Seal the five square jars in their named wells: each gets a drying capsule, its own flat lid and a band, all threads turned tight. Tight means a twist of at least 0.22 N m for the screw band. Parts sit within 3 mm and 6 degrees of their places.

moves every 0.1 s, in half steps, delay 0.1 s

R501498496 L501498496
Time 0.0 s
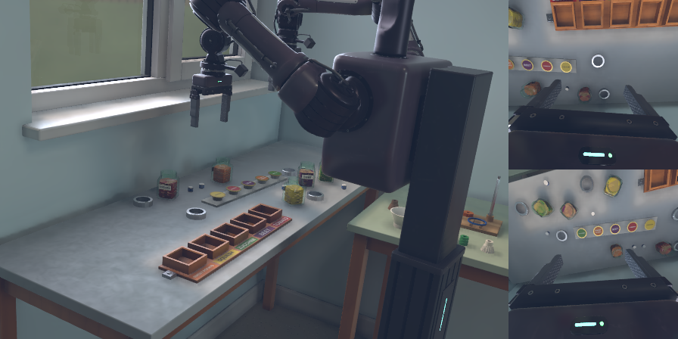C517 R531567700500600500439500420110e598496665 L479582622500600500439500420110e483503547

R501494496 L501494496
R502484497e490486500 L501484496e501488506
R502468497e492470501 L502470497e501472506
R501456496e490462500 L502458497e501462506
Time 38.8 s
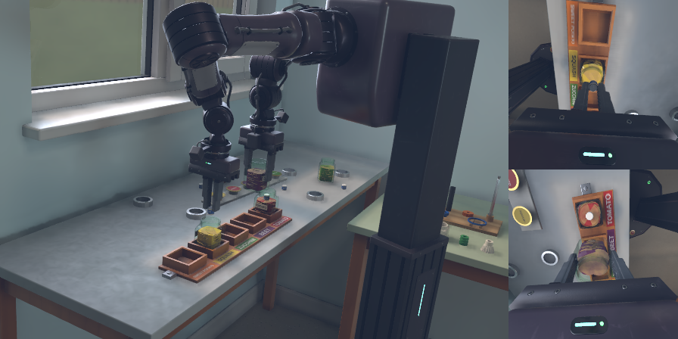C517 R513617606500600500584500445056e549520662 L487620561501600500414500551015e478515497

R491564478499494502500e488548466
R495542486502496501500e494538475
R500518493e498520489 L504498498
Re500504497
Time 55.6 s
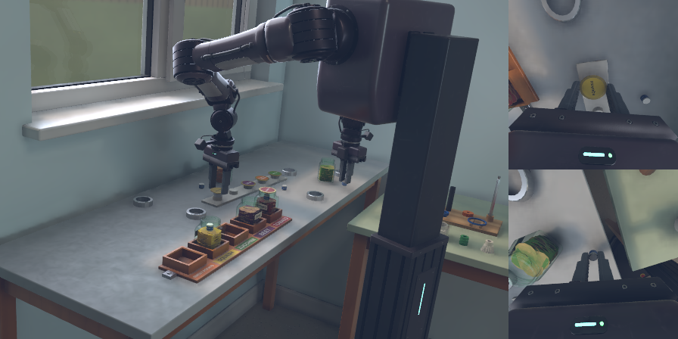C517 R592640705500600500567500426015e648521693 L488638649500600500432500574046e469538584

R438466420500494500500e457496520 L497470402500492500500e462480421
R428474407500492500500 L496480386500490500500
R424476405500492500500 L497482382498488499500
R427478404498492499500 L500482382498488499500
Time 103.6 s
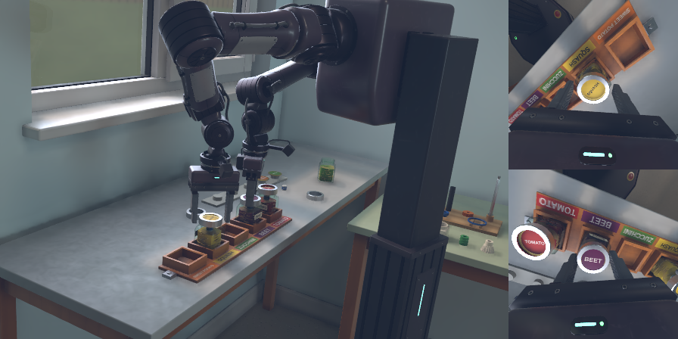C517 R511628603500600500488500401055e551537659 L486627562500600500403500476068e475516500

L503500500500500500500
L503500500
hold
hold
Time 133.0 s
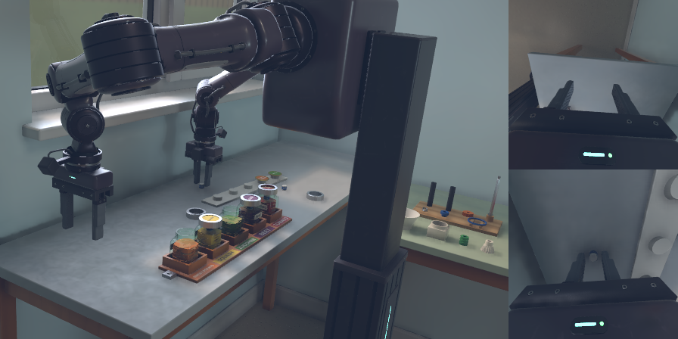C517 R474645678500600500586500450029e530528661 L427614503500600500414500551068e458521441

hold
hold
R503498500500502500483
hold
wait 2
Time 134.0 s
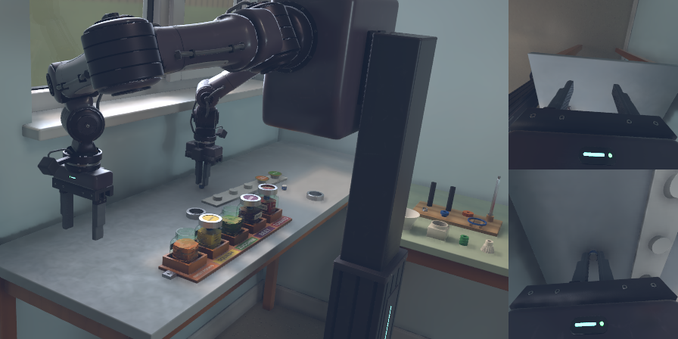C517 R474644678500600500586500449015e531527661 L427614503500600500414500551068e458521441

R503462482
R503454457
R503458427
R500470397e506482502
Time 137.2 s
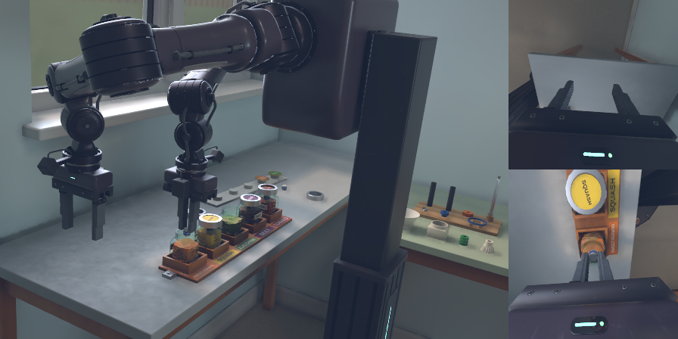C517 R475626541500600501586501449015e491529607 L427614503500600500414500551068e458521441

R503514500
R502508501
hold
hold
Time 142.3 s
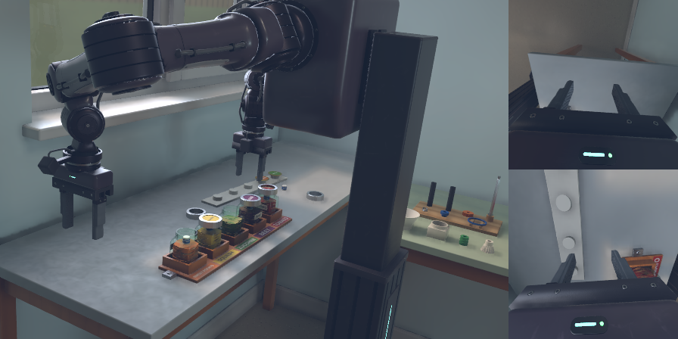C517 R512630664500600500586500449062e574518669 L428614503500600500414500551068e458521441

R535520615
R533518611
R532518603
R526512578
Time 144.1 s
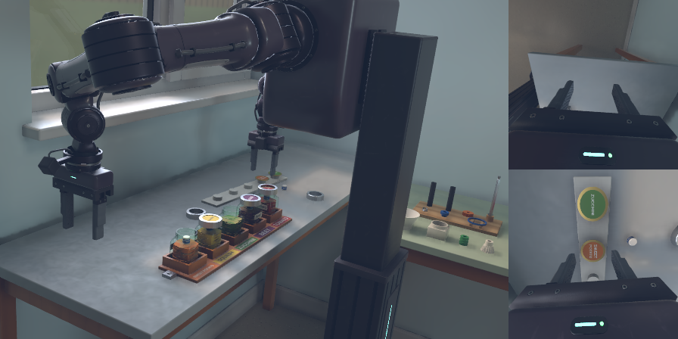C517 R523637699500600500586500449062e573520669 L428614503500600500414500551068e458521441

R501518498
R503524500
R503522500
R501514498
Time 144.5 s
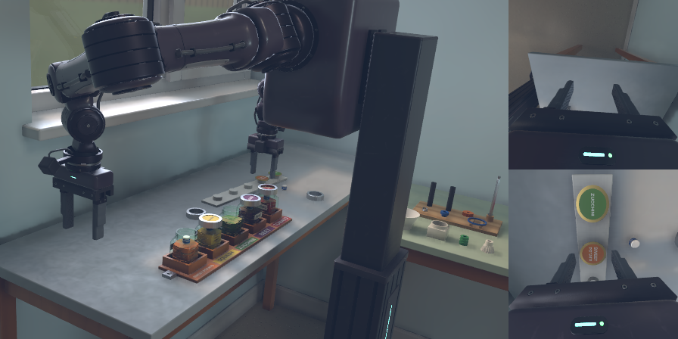C517 R523641699500600500586500449062e571522669 L428614503500600500414500551068e458521441

hold
hold
hold
R501498498500500500482
hold
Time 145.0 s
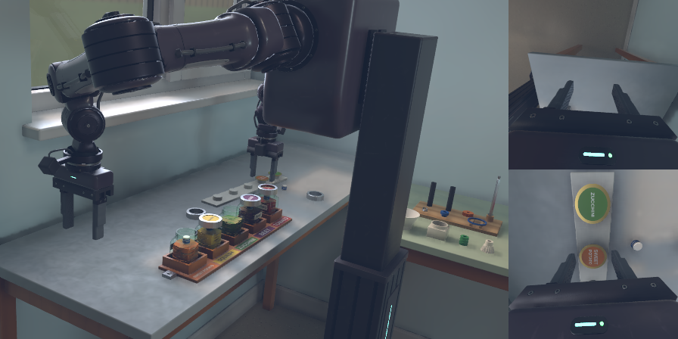C517 R523642699500600500586500449062e570523669 L428614503500600500414500551068e458520441

hold
hold
hold
hold
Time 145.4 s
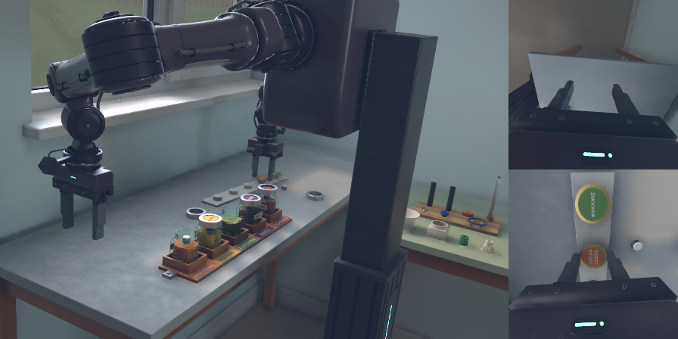C517 R523642699500600500586500449047e570523669 L428614503500600500414500551068e458520441

R501490498
R501476498500500500496
R498462483
R490452457
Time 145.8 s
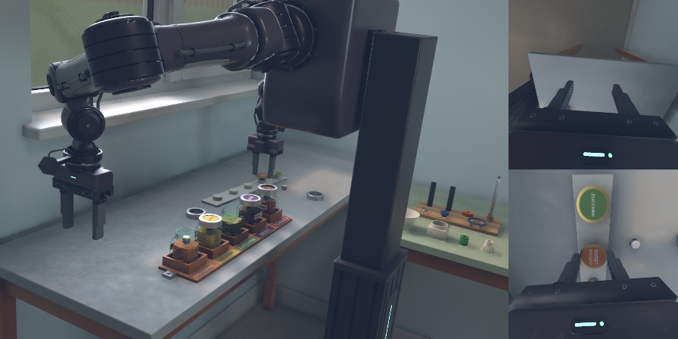C517 R522638698500600500586500449047e573521669 L428614503500600500414500551068e458520441

R480456427
R471470400
R466480386
R464482382
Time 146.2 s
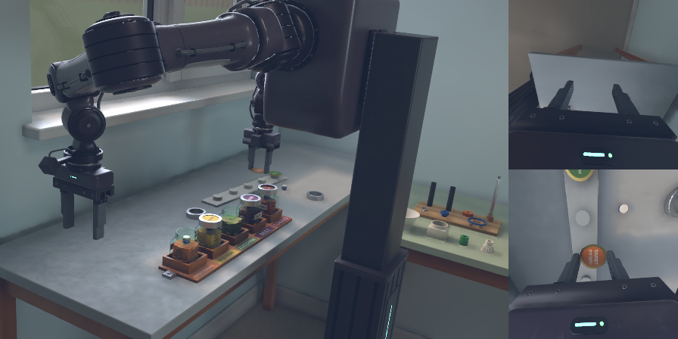C517 R516630677500600500586500449047e577519669 L428614503500600500414500551068e458521441

R465482381e471498505
R465482381e458500506
R465482381e448504506
R467482379e430506502
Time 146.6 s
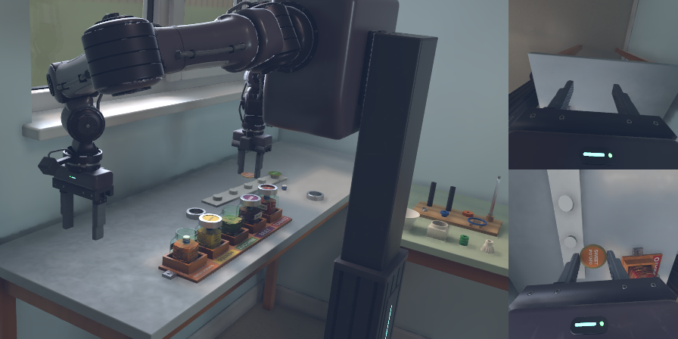C517 R508627651500600500586500449047e569519669 L427614503500600500414500551068e458521441

R465482381e420508499
R464482382e409510494
R467484382e400510486
R467486382
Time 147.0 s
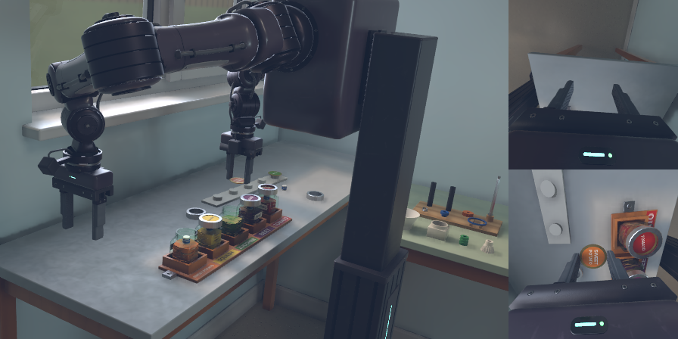C517 R501623627500600500586500449047e555520669 L427614503500600500414500551068e458521441

R465488381
R465492381
R465496381e383516436
R465500381e381496422
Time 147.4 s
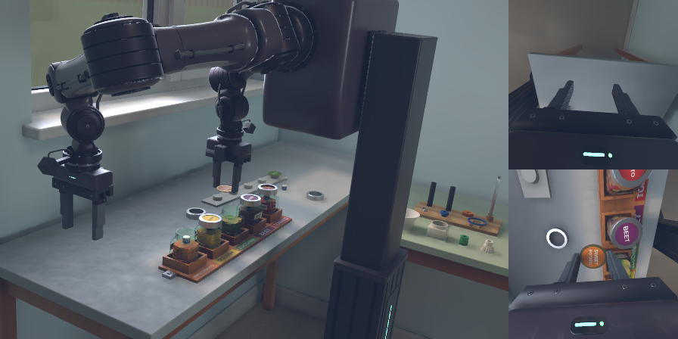C517 R492621601500600500586500449047e530525661 L427614503500600500414500551068e458521441

R465498381e390490411
R467498382e402490400
R467498382e418496397
R467498382e433508391
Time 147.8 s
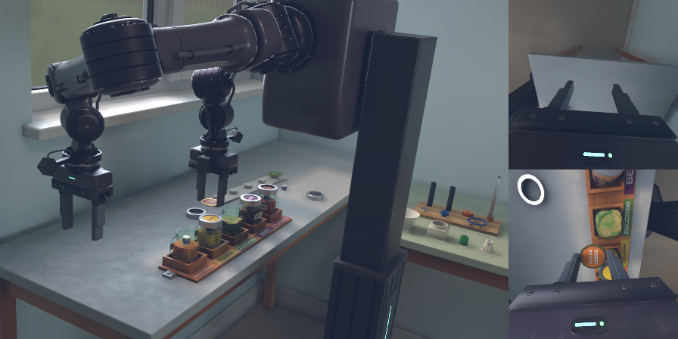C517 R483621570500600500586500449047e501524635 L427614503500600500414500551068e458521441

R469498383e442496385
R469498386e453490386
R473498404
R483498434
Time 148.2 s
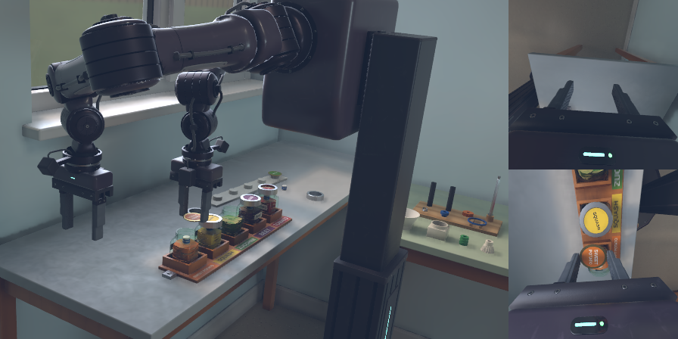C517 R476621545501600500586500449047e491524611 L427614503500600500414500551068e458521441

R492498464
R498498489
hold
hold
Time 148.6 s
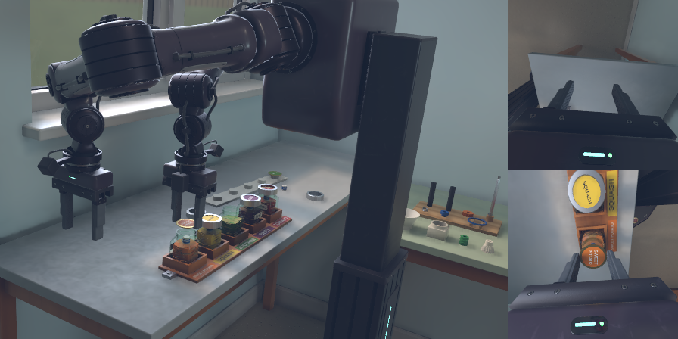C517 R474621541500600500586500449047e490524607 L427614503500600500414500551068e458521441

hold
hold
hold
R505500504
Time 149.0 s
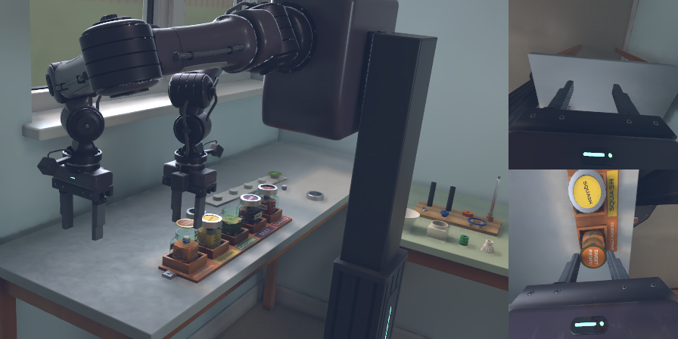C517 R474621541500600500586500449047e490524607 L427614503500600500414500551068e458521441

hold
hold
hold
R503498500
R503500500
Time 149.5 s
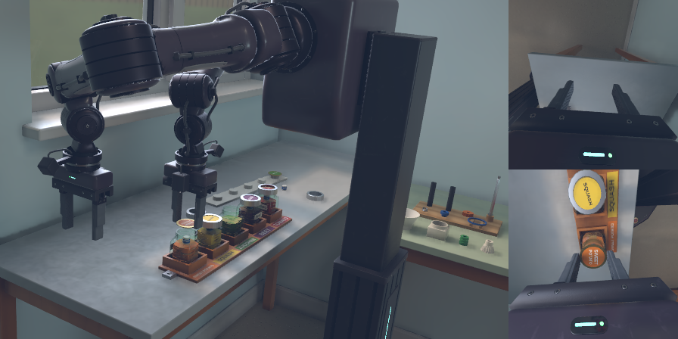C517 R474621541500600500586500449047e490524607 L427614503500600500414500551068e458521441

R503508500
R504518501
R504518501
R503512500
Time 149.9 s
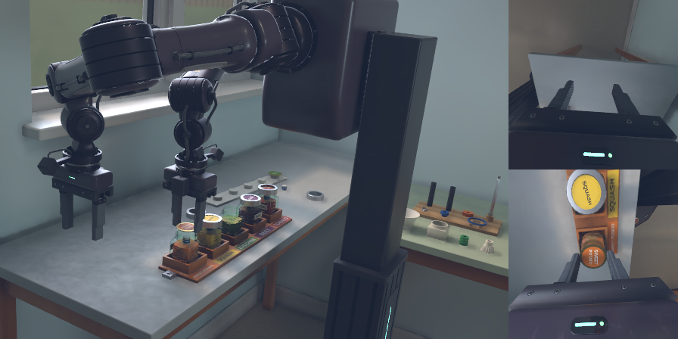C517 R475625541500600500586500449047e490526606 L427614503500600500414500551068e458521441

R503506500
hold
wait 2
R502498501500500500513 L503498500500500500503
hold
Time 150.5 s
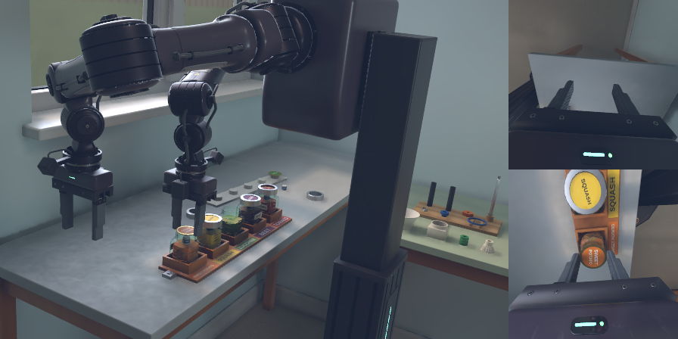C517 R475625541500600500586500449047e490527606 L427614503500600500414500551068e458521441

hold
L503498502
hold
hold
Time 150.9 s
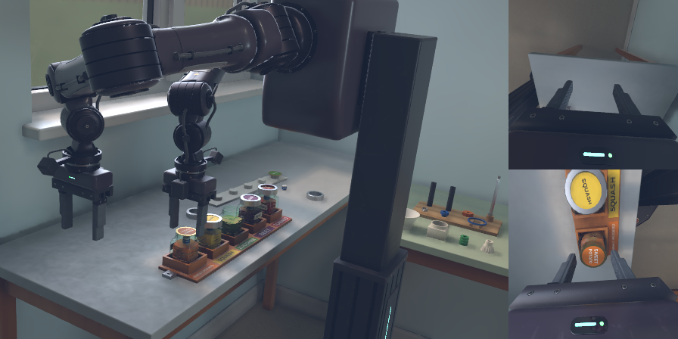C517 R474625541500600500586500449060e490527606 L427614503501600500414500551071e458521441

R505492504 L507500510
R505480506 L513504525
R513470523 L524510551
R524466551 L534516581
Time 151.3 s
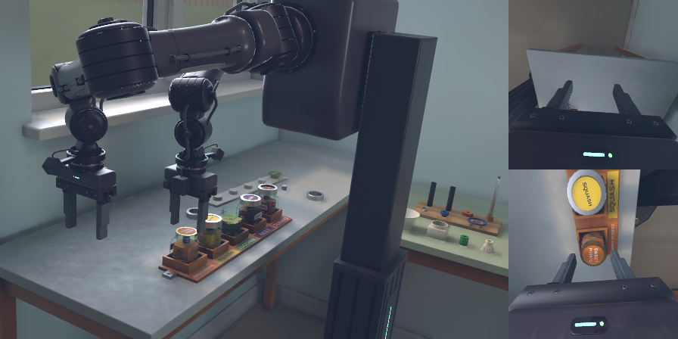C517 R476622543500600500586500449060e491525609 L430616509501600500414500551071e455524444

R537474581 L544518601e447538570
R547488604 L547520609e441526584
R552498613 L547520609e442516596
R555500615 L547520606e443500608
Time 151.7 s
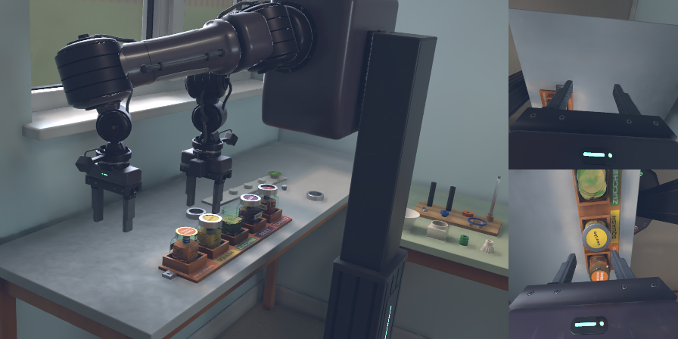C517 R485618564500600500586500449060e498521631 L439621532501600500414501551071e442530463

R555500612e566478598 L546520605e451496616
R555500612e577476594 L546522605e465504622
R554500614e591478592 L547522606e478510624
R553500616e606478586 L547520606e491514621
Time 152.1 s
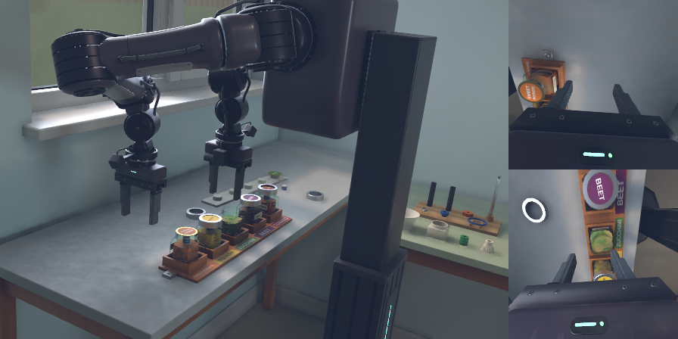C517 R495618587500600500586500449060e510517647 L448625553501600500414501551071e435530483

R554500614e617480577 L547520606
R554500614 L547522606
R552500613e647502554 L547520606
R552500613e659516539 L546522605
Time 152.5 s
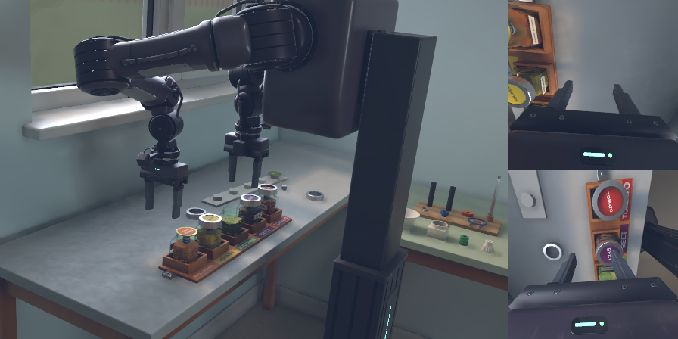C517 R508619616500600500586500449060e546513668 L459631581501600500414501551071e437536516

R554504614e658518517 L546522605
R553508611 L545520602
R550514609 L544520601502500501500
R546524605 L540520599
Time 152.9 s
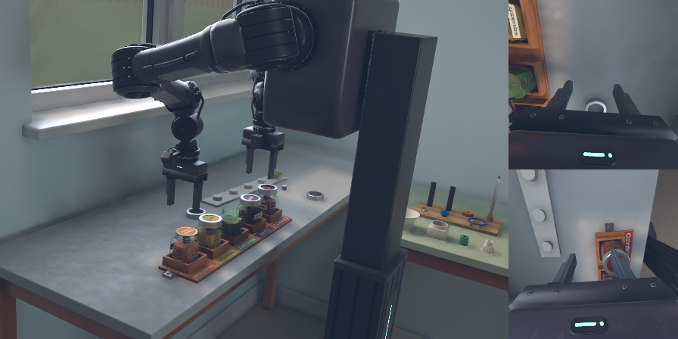C517 R519621641500600499586500449060e578516668 L469636605500600499414501551071e449540539

R547532604 L535518582
R548536602 L523510555
R546538601 L513504530
R546538601
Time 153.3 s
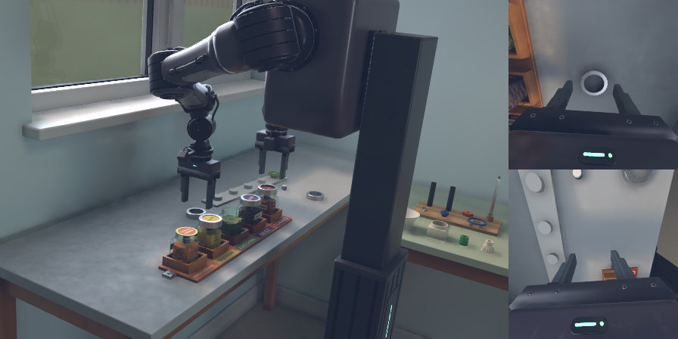C517 R529628662500600499586499449060e589517665 L475639619500600499414501551071e461542551

R546536601 L501498498
R544534597
R538530582 L500498497
R528520556
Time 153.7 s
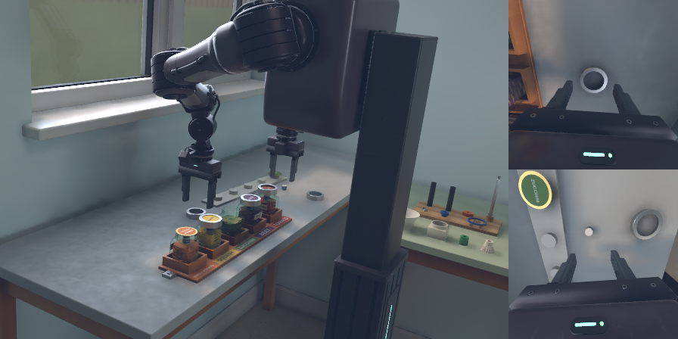C517 R539638687500600499586500449060e591518665 L475639619500600500414500551071e462542552

R515510529
R506502509
L501498496
hold
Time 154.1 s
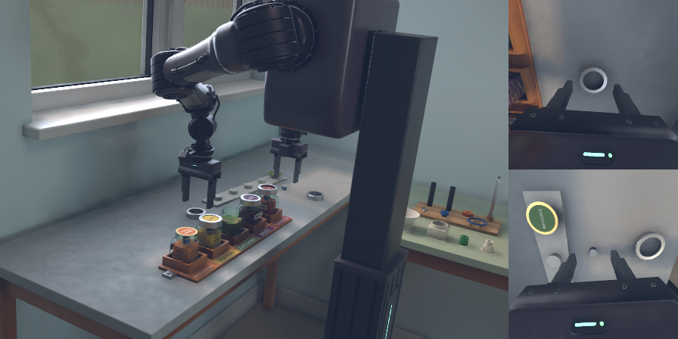C517 R541639691500600500586500449060e590519665 L475639619500600500414500551071e462542552

hold
hold
hold
R499496494 L500500493
hold
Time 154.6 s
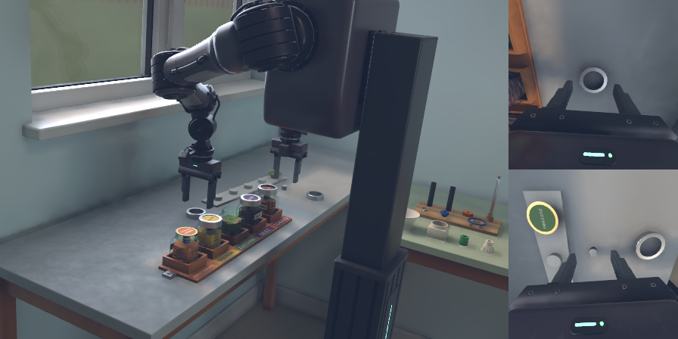C517 R541639691500600500586500449060e590519665 L475639619500600500414500551071e462542552

L499498494
R500498497
hold
R501500498500500500469 L502500497
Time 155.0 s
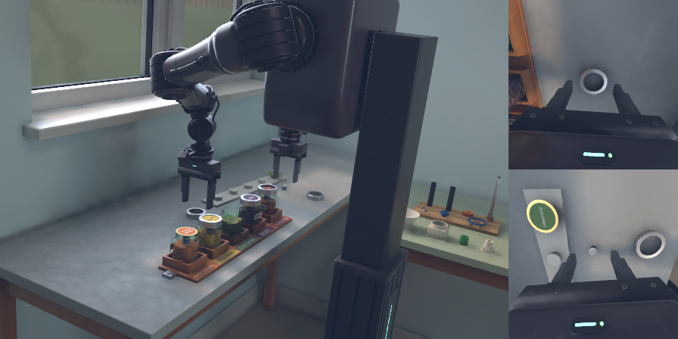C517 R541639691500600500586500449060e590519665 L475639619500600500414500551071e462542551

R502510497 L501514496
R501522496 L500532497
R500524497 L500534497
R501518498 L501526496
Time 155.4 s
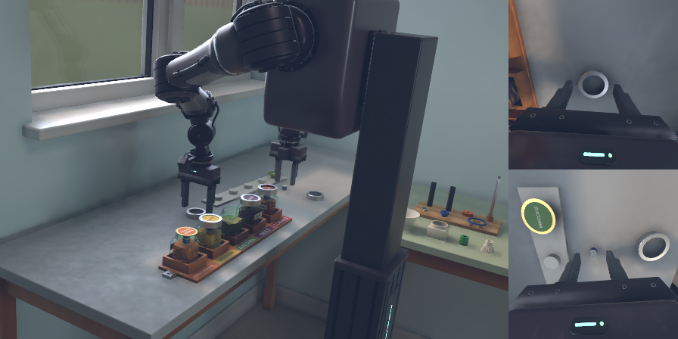C517 R541643691500600500586500449030e587520666 L475645619500600500414500551071e464545552

R501508496 L500512497
R502502497
hold
L501498496
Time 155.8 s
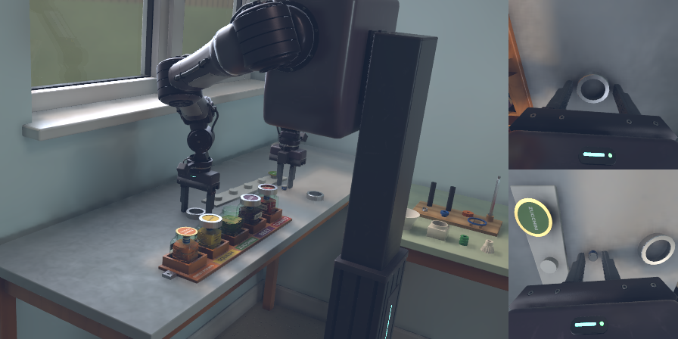C517 R541645691500600500586500449029e586520666 L475647619500600500414500551071e465545552

R500496497502500501483 L501500496500500500474
hold
L502498497
hold
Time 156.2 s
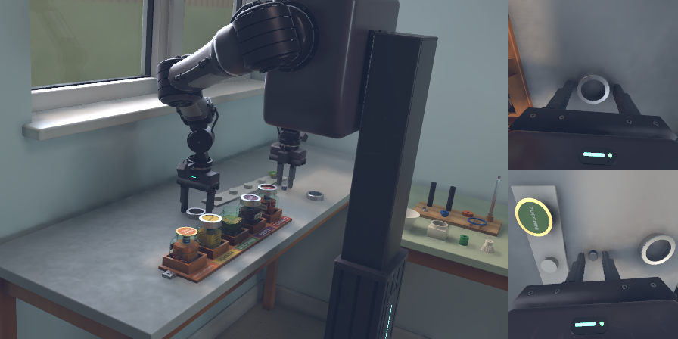C517 R541645691500600500586500449028e587520666 L475647619500600500414500551061e465545552

hold
hold
L500496497
R501484496500500500496 L501484496
R500468493 L502468491
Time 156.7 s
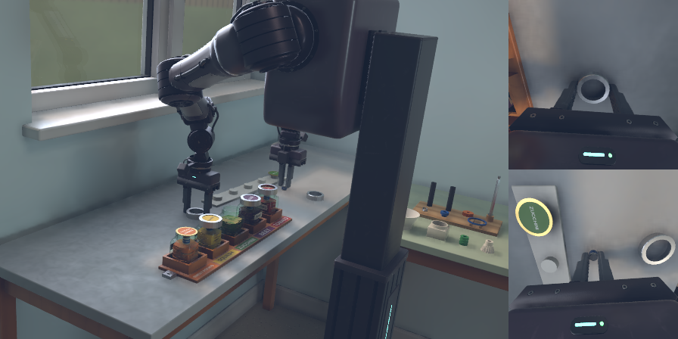C517 R541644691500600500586500449015e588520666 L475647619500600500414500551055e465545552

R492454474 L500452470500494500500
R482444448 L500440444500486500500e440478457
R471446420 L500440417500480500500e430468444
R464454402 L500446394500476500500e426448436
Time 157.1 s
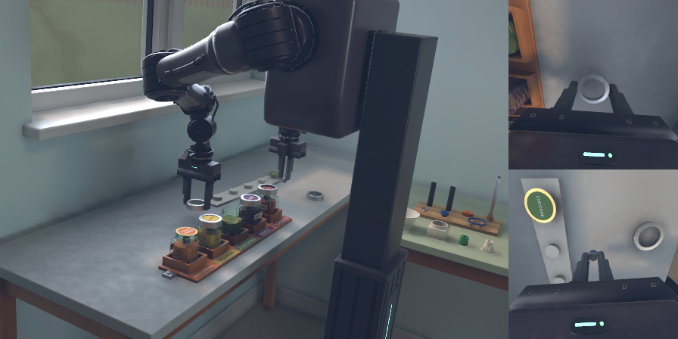C517 R538634683499600501586501449015e594518663 L475636611500600500410500544055e451540542

R462460395 L500452384498474499500e433436433
R460462394 L501452383498472499500e445438433
R458462393 L501456383498472499500e455446428
R460462394 L501462383498472499500e463452424
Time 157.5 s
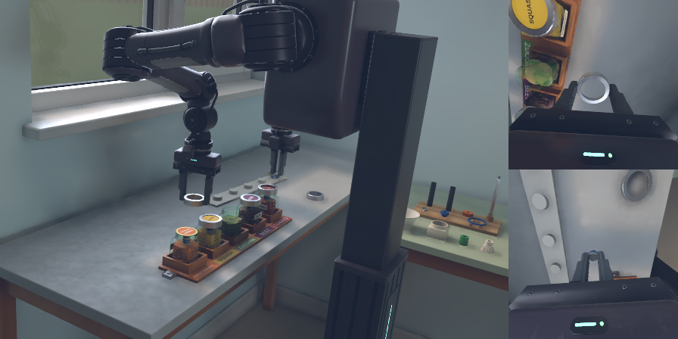C517 R529625660500600501586501449015e592517664 L475624586499600501403499525055e438526525

R460462391 L502474378498472499500e467460415
R458464390 L500490374498472499500e474476405
R458474390 L499502376498470499500
R458486387 L500510382498472499500
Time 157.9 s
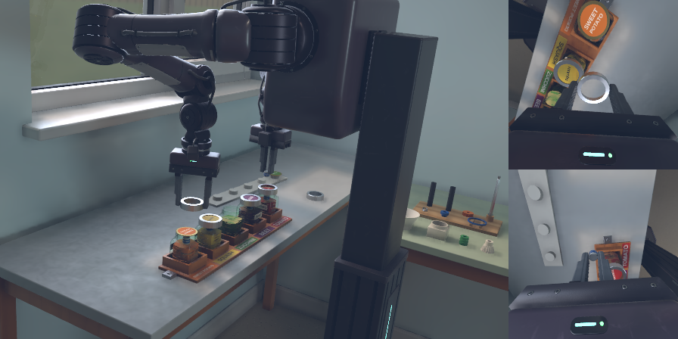C517 R519617636499600501586501449015e575517669 L474620559500600500400500503055e432521503

R457498384 L502512408498478499500
R457506384 L503506440500486500500e506512436
R456510386 L503502470
R456510386e346518448 L502500491499498502500
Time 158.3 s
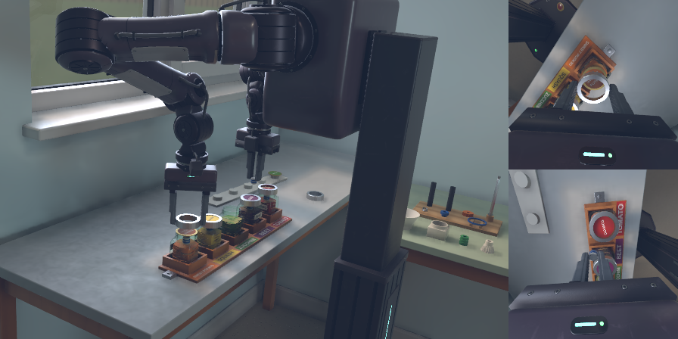C517 R510617611500600501586500449015e543523666 L475622541500600500401500489055e432523488

R458508387e353504433
R462508395e373498423 L500500500500500500500
R472506415e407492434
R482502444e444492452 L504498498
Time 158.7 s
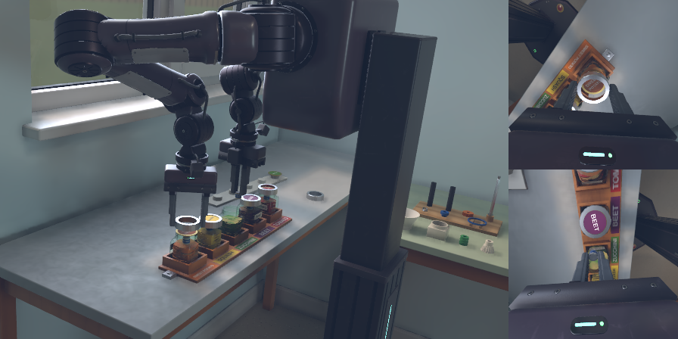C517 R500620587500600501586500449015e514523651 L474622541500600500401500488055e432523489

R492500474
R500500493
hold
hold
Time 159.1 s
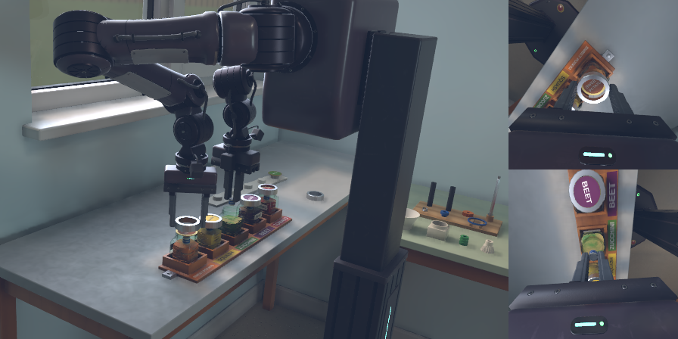C517 R498620581500600500586500449015e511522647 L475622541500600500401500488055e432523489

hold
hold
hold
R503500502
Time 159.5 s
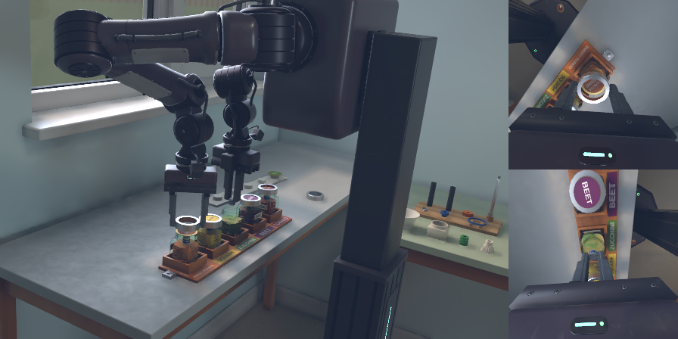C517 R498620582500600500586500449015e511522648 L475622541500600500401500488055e432523489

hold
hold
hold
R503512500
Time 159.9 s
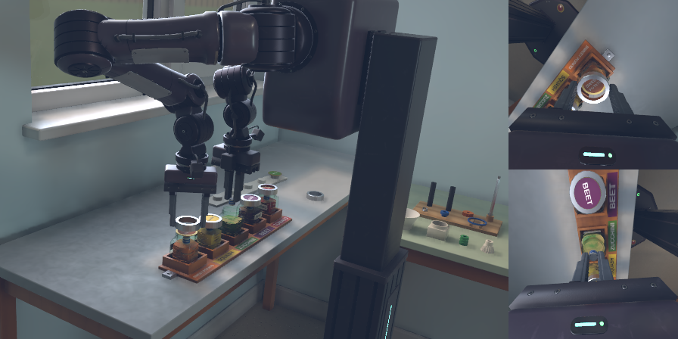C517 R498620582500600500586500449015e511522648 L475622541500600500401500488055e432523489

R503524500
R504526501
R504524501
R503520500
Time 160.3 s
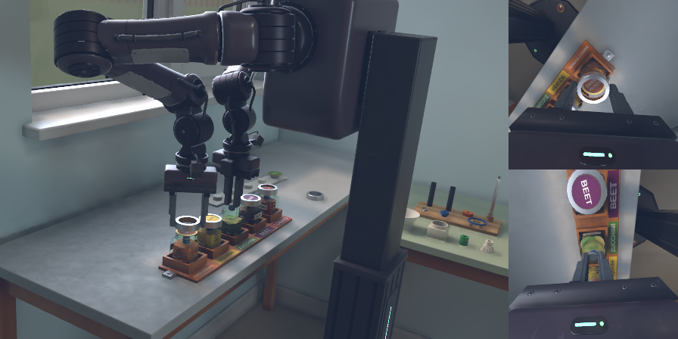C517 R499625582500600500586500449015e511526647 L475622541500600500401500488055e432523489

R503516500
hold
hold
hold
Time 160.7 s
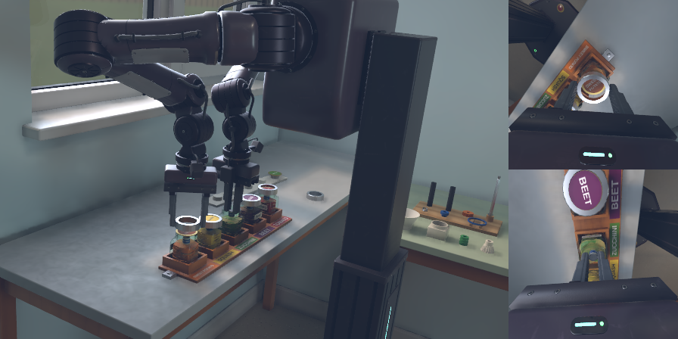C517 R499628582500600500586500449015e511527647 L475622541500600500401500488055e432523489

R501500498500500500510
R501500498500500500504
L501504498
L501510498
L501514498
